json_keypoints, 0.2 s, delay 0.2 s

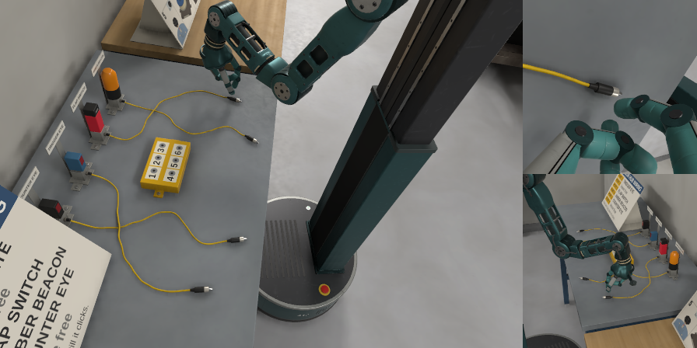R 318 -262 54, -40 16 -90, -83 37 43, 24, tips 0 29 106, 12 7 149, -16 9 153. Base. Camera 409 663 856, -16 -58 -80, -99 10 12
{"arm": {"points": [365.6, -281.2, 162.4, 335.8, -269.7, 44.6, 299.5, -253.6, 63.6], "thumb": [0.0, 29.2, 106.3], "index": [11.8, 6.8, 149.3], "middle": [-15.6, 9.0, 152.8]}, "base": [0.0, 0.0, 0.000]}

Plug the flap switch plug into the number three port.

{"arm": {"points": [365.6, -282.6, 149.7, 336.9, -270.8, 31.4, 298.3, -254.3, 51.7], "thumb": [0.0, 29.2, 104.4], "index": [15.7, 8.6, 152.0], "middle": [-16.8, 9.5, 153.4]}, "base": [-0.1, 0.0, 0.000]}
